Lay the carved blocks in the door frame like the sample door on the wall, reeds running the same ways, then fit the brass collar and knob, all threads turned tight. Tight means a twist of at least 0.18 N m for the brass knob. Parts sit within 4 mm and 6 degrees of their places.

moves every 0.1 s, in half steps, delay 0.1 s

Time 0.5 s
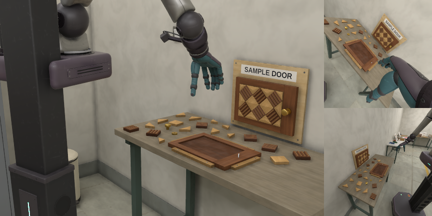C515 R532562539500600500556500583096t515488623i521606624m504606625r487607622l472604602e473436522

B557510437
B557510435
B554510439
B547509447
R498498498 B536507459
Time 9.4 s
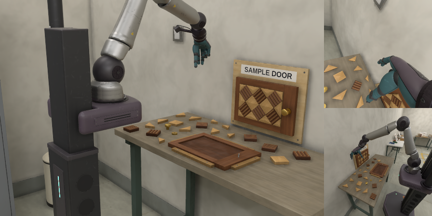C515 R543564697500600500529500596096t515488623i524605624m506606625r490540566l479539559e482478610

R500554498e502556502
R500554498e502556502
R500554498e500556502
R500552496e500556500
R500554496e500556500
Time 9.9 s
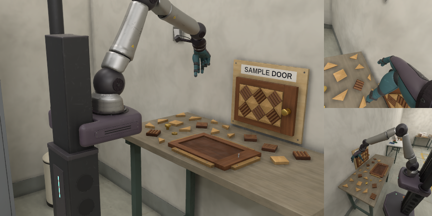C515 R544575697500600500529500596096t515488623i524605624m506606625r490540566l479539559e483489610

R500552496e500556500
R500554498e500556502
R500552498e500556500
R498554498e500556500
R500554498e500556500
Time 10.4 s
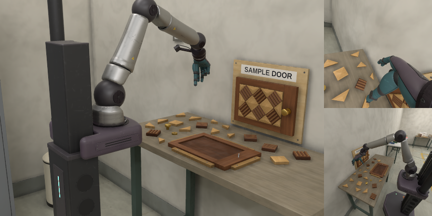C515 R544586697500600500529500596096t515488623i524605624m506606625r490540566l479539559e483500610

R500552496e500556500
R500554498e500556500
R500552498e500556500
R500556498e502556500
R500554496e500556500
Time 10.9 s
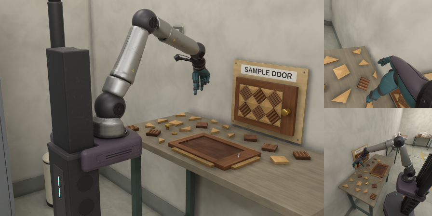C515 R544597697500600500529500596096t515488623i524605624m506606625r490540566l479539559e482511610

R500554496e500556500
R500552496e500556500
R498552498e500556500
R500550498e500556500
R500544498e498554500
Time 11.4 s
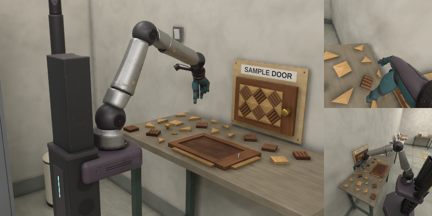C515 R543609696500600500529500596096t515488623i524605624m506606625r490540566l479539559e482522610

R500536498e498548500
R500526498e498536500
R500518498e500524500
hold
hold
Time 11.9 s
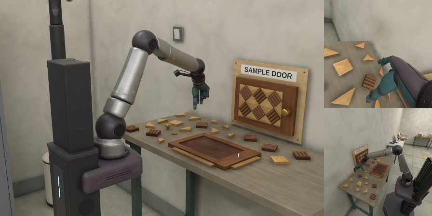C515 R544615697500600500529500596096t515488623i524605624m506606625r490540566l479539559e482531609

hold
hold
R498506496
R498518496e500518500
R500536496e500536502
R500548498e500550502
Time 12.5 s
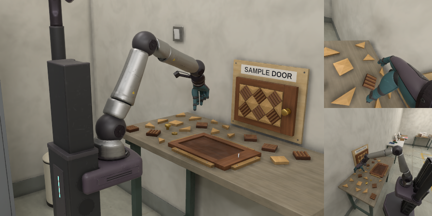C515 R543617696500600500529500596096t515488623i524605624m506606625r490540566l479539559e482532609

R500550498e500554500
R500540498e500546500
hold
hold
hold
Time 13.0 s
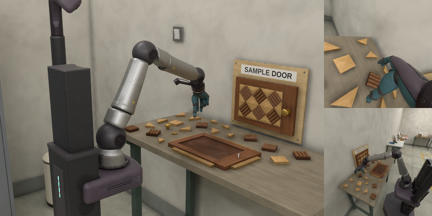C515 R543625696500600500529500596096t515488623i524605624m506606625r490540566l479539559e482541609

hold
R509512507500500498500
R522522518502500496500t500505501i500493501m500494500
R541522534501500490500t500512501i500485501m500488500
R561514548501500486500t500512501i500486501m500488500
R572506559500502484500t500513500i500489500m500488500
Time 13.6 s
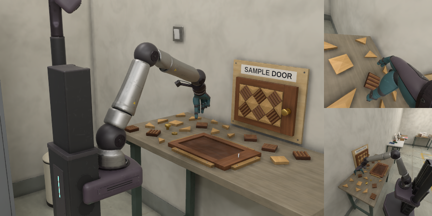C515 R547628699502600500529500596091t515493624i524598626m506601625r490540566l479539559e484543612

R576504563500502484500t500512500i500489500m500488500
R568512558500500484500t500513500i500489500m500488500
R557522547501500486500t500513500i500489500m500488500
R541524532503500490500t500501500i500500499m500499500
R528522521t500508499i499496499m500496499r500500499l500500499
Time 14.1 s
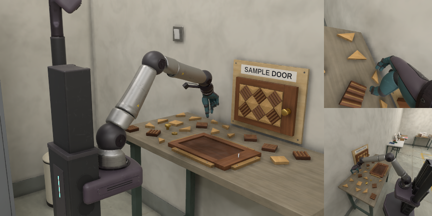C515 R561630711512599499529497596053t515513624i524579626m506582625r490540566l479539559e491553622

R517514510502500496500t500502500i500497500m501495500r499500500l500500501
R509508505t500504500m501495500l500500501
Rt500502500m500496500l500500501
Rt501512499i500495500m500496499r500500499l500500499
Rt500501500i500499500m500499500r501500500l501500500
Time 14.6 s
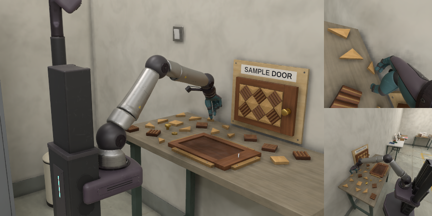C515 R565633714515599500529496596043t515518624i524575625m507576625r489540566l479539560e494557625

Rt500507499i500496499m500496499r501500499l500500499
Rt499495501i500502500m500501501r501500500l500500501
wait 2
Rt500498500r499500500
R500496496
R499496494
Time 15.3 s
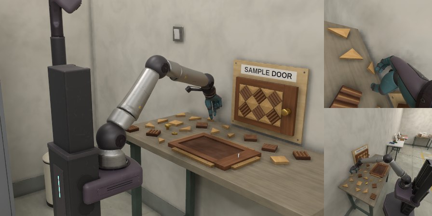C515 R565633714515599500529496596040t515519625i524574625m506575626r490540566l479539560e494557625

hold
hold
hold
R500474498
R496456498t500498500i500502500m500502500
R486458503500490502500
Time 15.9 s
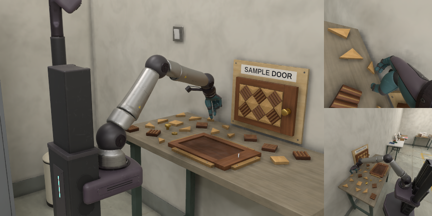C515 R565632713515599500529496596040t515519624i524574625m506575626r490540566l478539560e494556625

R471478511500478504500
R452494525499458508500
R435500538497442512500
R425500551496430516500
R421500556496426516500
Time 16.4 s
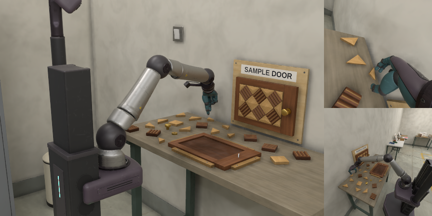C515 R558628717512599502511497599044t515517624i524576625m506576626r490540566l478539560e496557624

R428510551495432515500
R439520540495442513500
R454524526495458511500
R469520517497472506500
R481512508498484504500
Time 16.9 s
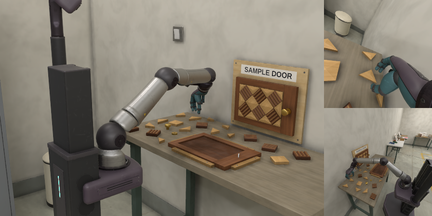C515 R545631727502600501468500595044t515517624i524576625m506576626r490540566l478539560e503571631

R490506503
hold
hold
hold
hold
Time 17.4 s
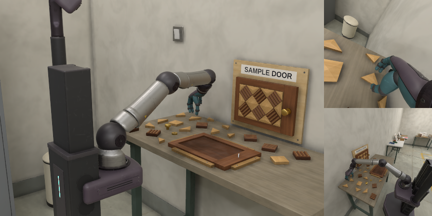C515 R542633729500600500461500592044t515517624i524576625m506576626r490540566l478539560e504575633

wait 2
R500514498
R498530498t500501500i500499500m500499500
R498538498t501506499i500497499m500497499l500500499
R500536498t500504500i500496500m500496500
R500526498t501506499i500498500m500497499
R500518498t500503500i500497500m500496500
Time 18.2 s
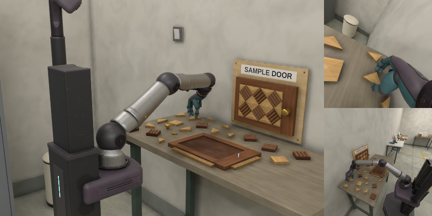C515 R542638729500600500461500592038t515521624i524574625m506574625r490540566l478539560e505576634

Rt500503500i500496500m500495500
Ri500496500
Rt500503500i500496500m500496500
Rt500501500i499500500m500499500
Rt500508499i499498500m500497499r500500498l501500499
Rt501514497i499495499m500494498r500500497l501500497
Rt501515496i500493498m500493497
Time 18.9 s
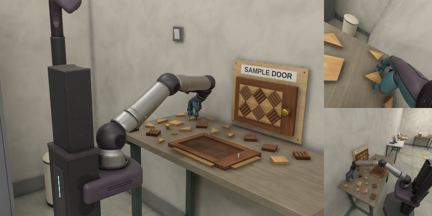C515 R542640729500600500461500592031t515524624i523570625m506569625r490540565l478539559e505576634

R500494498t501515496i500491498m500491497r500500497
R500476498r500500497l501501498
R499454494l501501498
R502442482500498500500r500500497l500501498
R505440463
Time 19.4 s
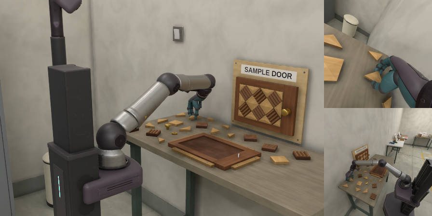C515 R542637729500600500461500592027t515526624i525568625m507568625r490540561l479540555e505576634

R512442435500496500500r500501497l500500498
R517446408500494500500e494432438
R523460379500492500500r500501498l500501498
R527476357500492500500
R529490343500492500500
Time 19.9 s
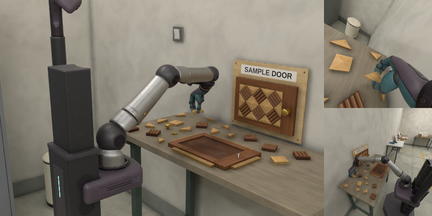C515 R545627716500600500458500591027t515526624i525568625m507568625r490541558l478541553e504565624

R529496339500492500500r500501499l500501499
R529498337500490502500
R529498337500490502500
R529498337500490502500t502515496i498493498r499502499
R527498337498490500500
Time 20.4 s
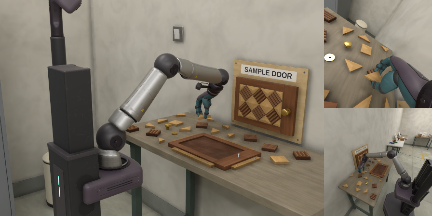C515 R550626684500600500453500588027t515526624i525568625m507568625r490542556l478542551e503552604

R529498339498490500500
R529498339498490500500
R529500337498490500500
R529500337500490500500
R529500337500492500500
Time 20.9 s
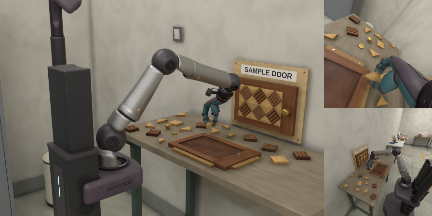C515 R556626652500600500447500585027t516526624i524568625m506568625r489543556l478542551e501546589

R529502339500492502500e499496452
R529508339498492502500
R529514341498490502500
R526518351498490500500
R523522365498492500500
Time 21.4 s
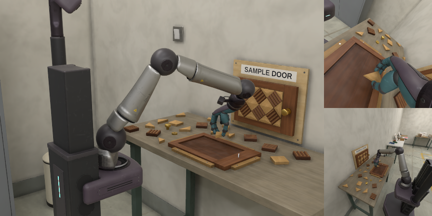C515 R562627620500600500442500582027t516526624i524568625m506568625r489543556l478542551e501545578

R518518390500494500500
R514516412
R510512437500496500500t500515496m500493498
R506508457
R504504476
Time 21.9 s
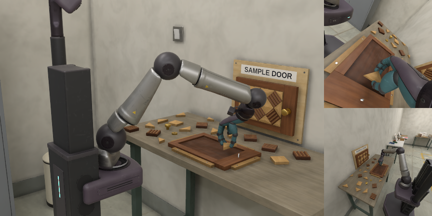C515 R565631598500600501439499579027t516526624i524568625m506568625r489543556l478542551e504548571

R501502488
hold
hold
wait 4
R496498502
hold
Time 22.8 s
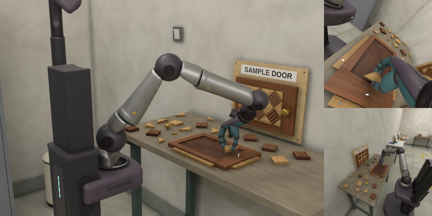C515 R566631595500600500438500578027t515526624i524568625m507568625r489543556l478542551e505549570

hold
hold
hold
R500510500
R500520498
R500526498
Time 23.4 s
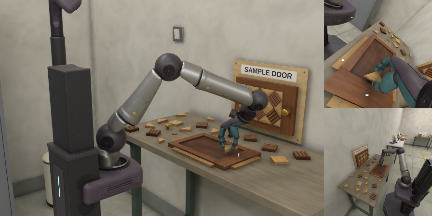C515 R566632595500600500438500578027t515526624i524568625m507568625r489543556l478542551e504548570

R500524498
R500516496
R502510496500502500500t501511498i499494499m500494499
R502504496t500504500i500498500m500498500
Rt500499500i500501500m500501500
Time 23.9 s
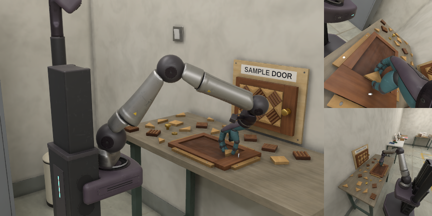C515 R566636594500600500438500579028t515526624i524569625m507568626r489543556l478542551e506550570

Rt500497500i500503500m500503500
Rt500495499i500504499m500504499
Rt500496500i500503500
hold
Rt500498500
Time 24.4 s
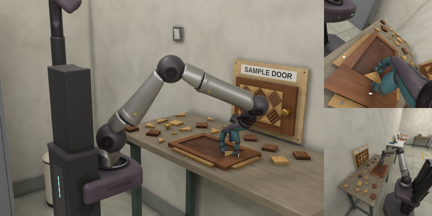C515 R567636594500600500439500579036t515522624i525574625m506573625r489543556l478542551e506550570

Rt500498500i500499500
R498498500t500498500
R498496500
hold
Ri499500500m500501500r500499502l500499501
Ri499501500r501496504l501498504
Rr500499505l500499503
Rr500499503l501498505
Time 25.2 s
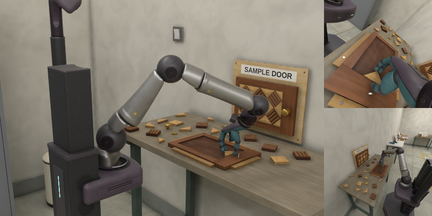C515 R567636594500600500439500579038t515520624i524573625m507574625r490542557l478541552e506550570

Rr500501505l500500503
R498494498
R498474498l500500502
R498454502t500503500i500497500m500497500r500499503l501499503
R501446514500498500500t500504500i500498500m500498500r500499502l501499502
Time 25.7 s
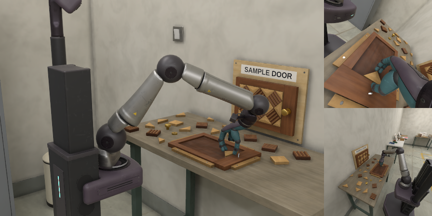C515 R567635594500600500439500579039t515520624i524574625m507574625r490541564l478540557e506550570

R503452530500496500500t500503500i500497500m500497500
R507468558500492500500t500504500
R514482583502488502500t500498500i500501500m500501500
R518494609502484502500t500504500i500498500m500498500r500500499
R522498628502482502500t500499500i500500501m500500501r500500501
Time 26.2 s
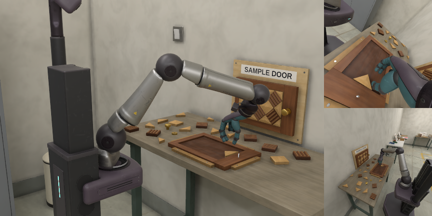C515 R568627602499600500436499577032t515524624i524571625m506571625r490540566l479539559e506549573

R523498640502482502500i500499500m500499500r500500501
R524498644502482502500r500500501
R524500646502482502500
R524502644502482502500i500501500
R523512636502482502500
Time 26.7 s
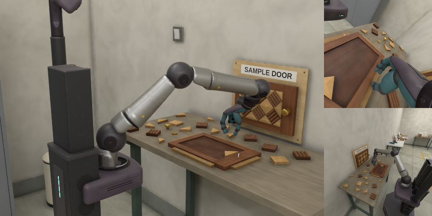C515 R574627629498600501427497568032t515524624i524570625m506570625r490540566l479539559e516559584

R520520623502484500500
R516526601502486500500
R512526579502490500500
R507522556502492500500
R503516536
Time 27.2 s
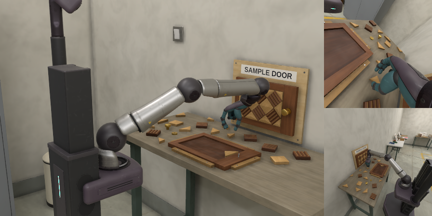C515 R578630652496600502420496560032t515523624i524571625m506570625r490540566l479539559e525577600

R502510520
hold
hold
hold
hold
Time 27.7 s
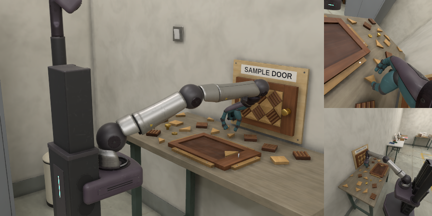C515 R579633657496600502419496558032t515523624i524571625m506570625r490540566l479539559e527583604

R498514500
R498530500t500503500i500496500m500496500
R496538498i500498500m500498500r500500499
R496538498i500496500m500497500
R498528498t500503500
R498518498t500508499i500495499m500496499r500500498l500500498
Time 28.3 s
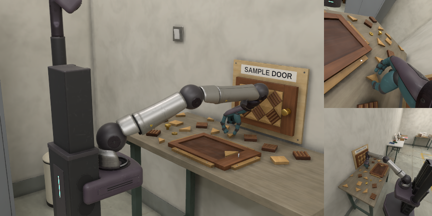C515 R579638658496600502419496558027t515526624i524568625m506568625r490540566l479539559e527583604

Rt500501500i500498500m500499500r500500501l501500500
Ri500501500r500500501l500500501
Rt500496501m500501501
Rt500502501i500496500m500496501
Rm500495500
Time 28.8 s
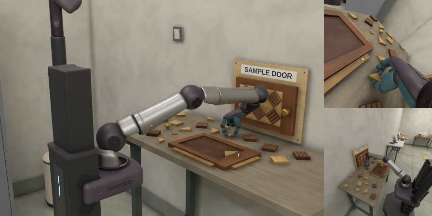C515 R579640658496600502419496558023t515528624i524566625m506566625r490540566l479539560e527583604

Rt500505500
Rt500504499i500499500m500498499r500500499
Rt501510497i499497499m500497498r500500497l501500498
Rt501516495i499494498m499494497
R498494498r500500497l501500497
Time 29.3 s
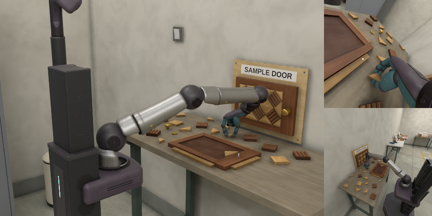C515 R579640658496600502419496558018t515530625i524563626m506563625r490540565l479539560e527583604

R498476498t501515495i499492497m500492497r500500497l501500497
R496454498t501514496r500500497
R485442493500496500500i498492497r500500497l500500498
R470442485500494500500r500500497l500500498
R447446469500488500500
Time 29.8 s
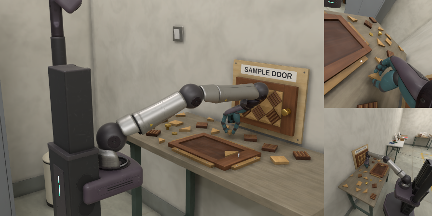C515 R578635657496600503418496558016t515532624i524562625m506562625r490540561l479539555e527582604

R423454455500482500500r500501497l500501498e448396463
R398466441500474500500
R379482433500470500500
R368492424500468502500r499501499l500501498
R364496422500466502500
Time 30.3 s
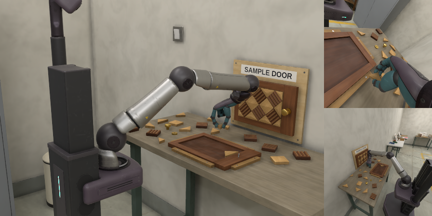C515 R563627649497600502411496546016t515531624i524562625m506562625r490541557l479540553e516562596

R362498421500466502500
R364502422500466500500r500501499l500501499
R373508428500468500500
R385516437500472500500
R405520447498476502500
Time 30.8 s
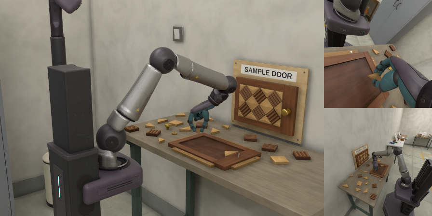C515 R536627634496600502403496525016t515531624i524562625m506562625r490542556l478542551e498544587

R426522457498482502500
R447516469500486502500
R464512479
R479506488500494500500
R489504493
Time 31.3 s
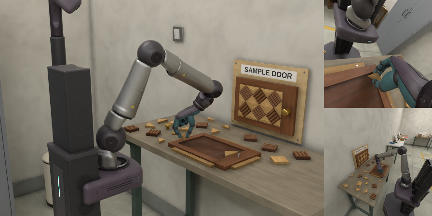C515 R522631626496600501401496513016t515531624i524562625m506562625r490542556l478542551e488538583

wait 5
R500498498
hold
R500498496
hold
hold
hold
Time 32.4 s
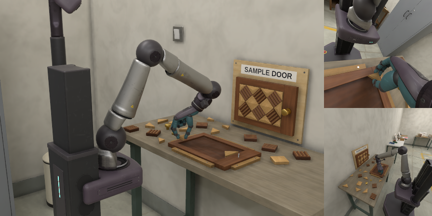C515 R521631625496600501401496511016t515531624i524562625m506562625r490542556l478542551e488538583

R500510498t501515495m499494498r500501500
R502522498500498500500
R502528498
R500526500
R494518499
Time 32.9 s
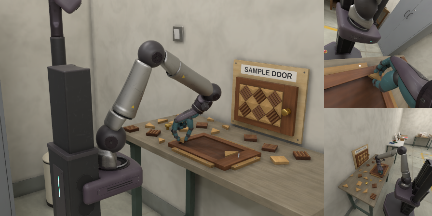C515 R521635625496600500401496510015t515532624i523563625m505562625r490543556l478542551e489539584

R492510499500500500500t501511497i499494498m500495498
R492504499t500504499i500498499m500498499
Rt500499500i500501500m500501500
Rt500497500i500503500m500503500
Rt500496500i500504500m500504500
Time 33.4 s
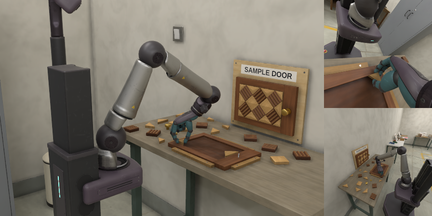C515 R520636625495600500401495510018t515530624i524564625m505563625r490543556l478542551e490539584

Rm500504500
Ri500501500
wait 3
R498496500
Rr500499501l500499501
Rt500499500i500501500r500500503
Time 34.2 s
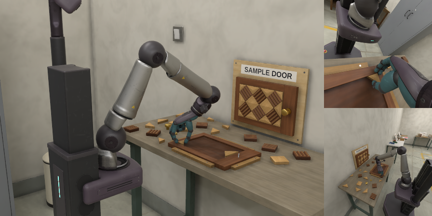C515 R520636625495600500401495510025t515527624i524567625m505567625r490543556l478542551e490539584

R500498498m501501500r500499504l501498505
Rr500497504l501499504
Rt500499500r500498506l501498506
hold
R498494498r500500504l500499504
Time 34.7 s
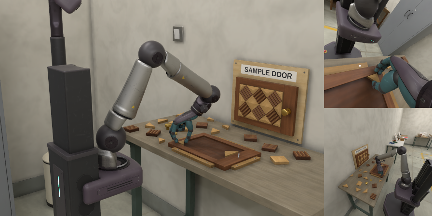C515 R520636625495600500401495510027t515526624i524568625m506568625r490540561l479540556e490539584

R498476498
R498454500500502500500t500493500i500507500m500507500r500500502
R491444513500510500500t500485500i500515500m500515500
R483448528500520500500
R469464553500536500500
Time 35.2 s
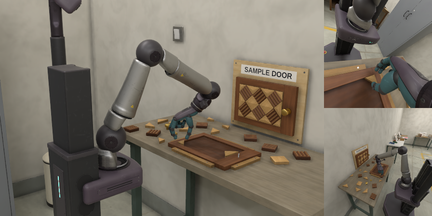C515 R520631626495600500401495512039t515520624i524574625m506575625r490540566l478539560e487538583

R455480577500552498500
R441492602500570498500
R429496621500584498500
R424498632500592498500
R421498638500596498500
